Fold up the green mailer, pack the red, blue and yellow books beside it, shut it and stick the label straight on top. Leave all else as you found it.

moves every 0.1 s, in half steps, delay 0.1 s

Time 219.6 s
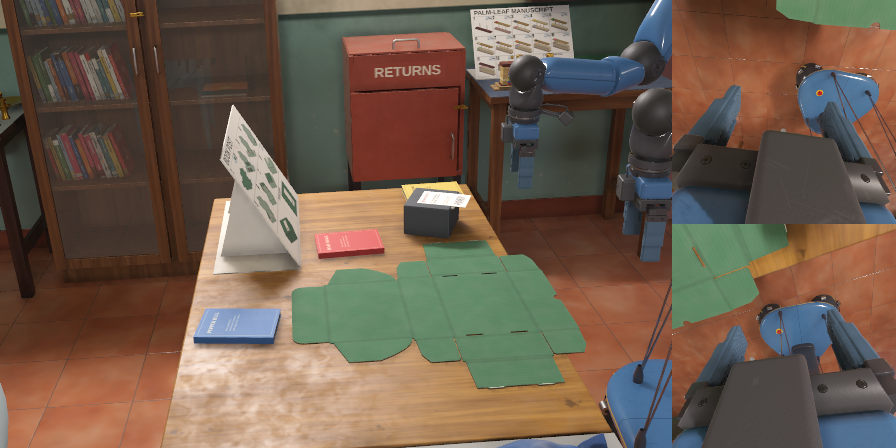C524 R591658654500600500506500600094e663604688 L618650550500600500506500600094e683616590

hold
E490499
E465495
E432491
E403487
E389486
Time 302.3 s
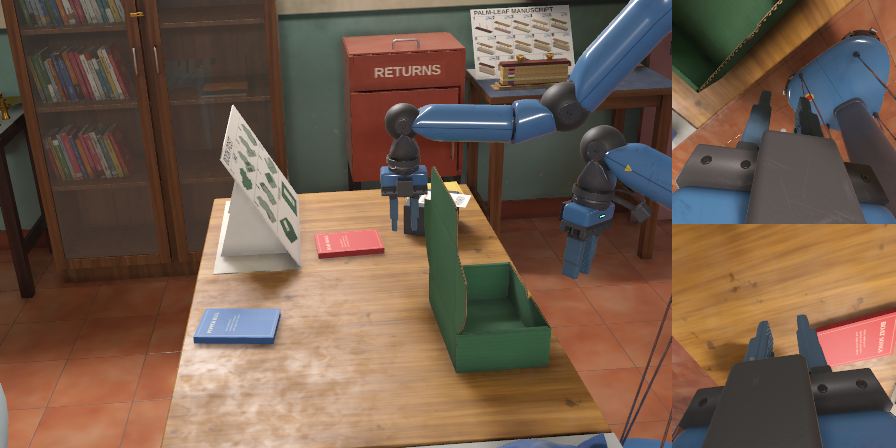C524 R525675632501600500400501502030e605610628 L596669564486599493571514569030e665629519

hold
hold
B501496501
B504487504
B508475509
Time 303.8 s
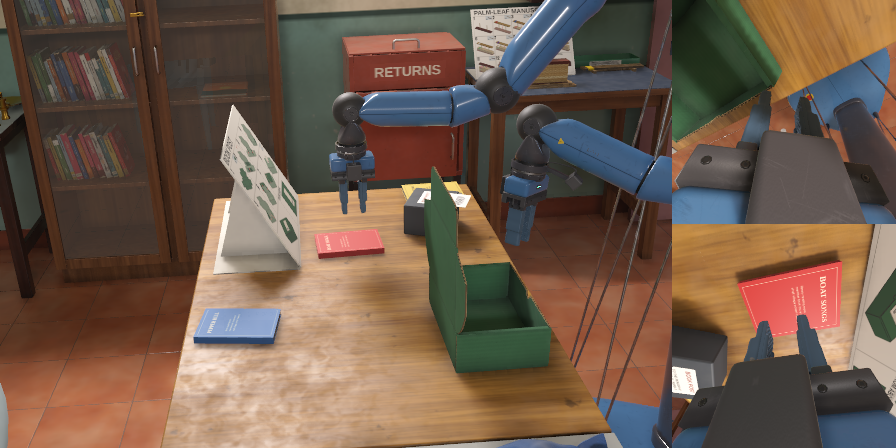C524 R497675660501600499401501489030e576610666 L576669602488599491562515577030e650629566

hold
hold
hold
hold
hold
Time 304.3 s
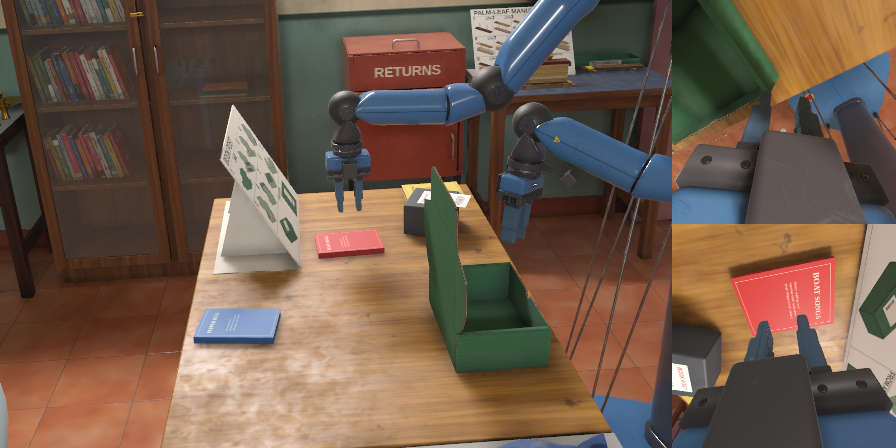C524 R497674659500600500401500489030e576610667 L576669602487599492562514577030e650629567

hold
hold
hold
hold
R500498498500500500540
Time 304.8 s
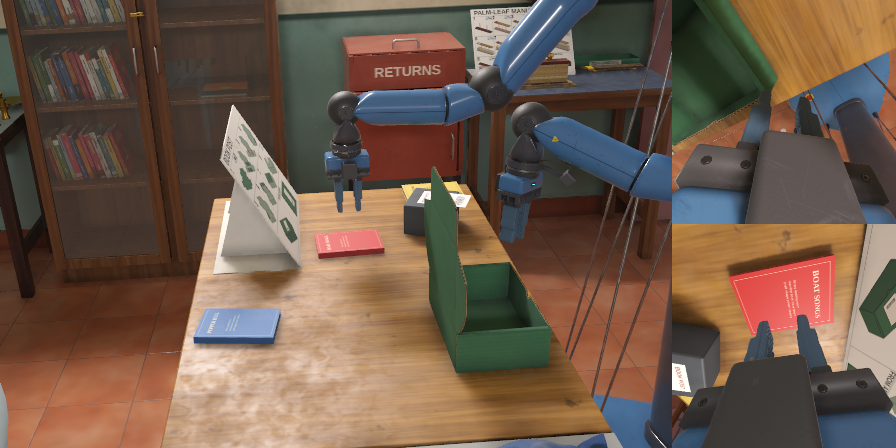C524 R496674660501600500401501489030e575610667 L576669603487599492562514577030e650629567

R500500500500500500540
R500500502500500500540
R500500502500500500540
R500500500500500500540
R502500498500500500531
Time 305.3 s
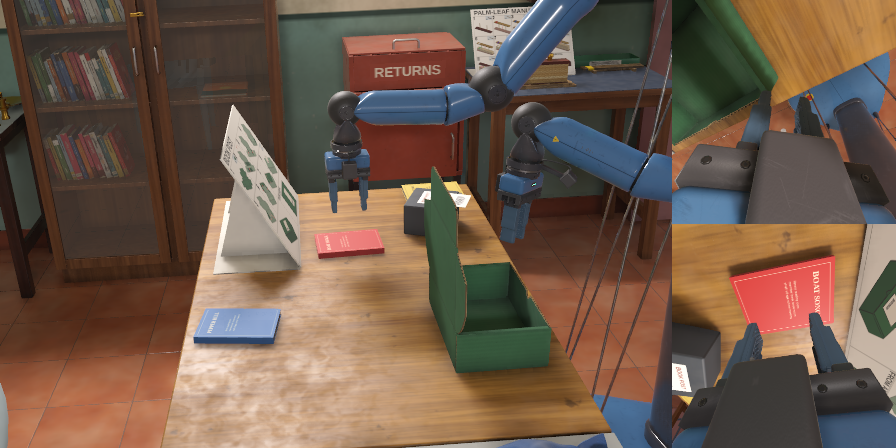C524 R496674660501600500401501489069e575610667 L576669603487599492562514577030e650629567

hold
R500498500
hold
hold
R500502500
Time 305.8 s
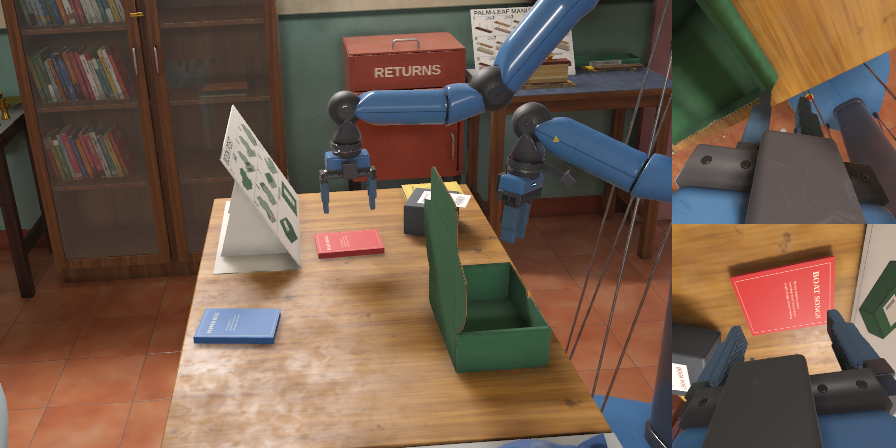C524 R496674660501600500401501489094e575610667 L576669602487599492562514577030e650629567

R500528502
R497562506
R497574507
R495564505502500502500
R498548502
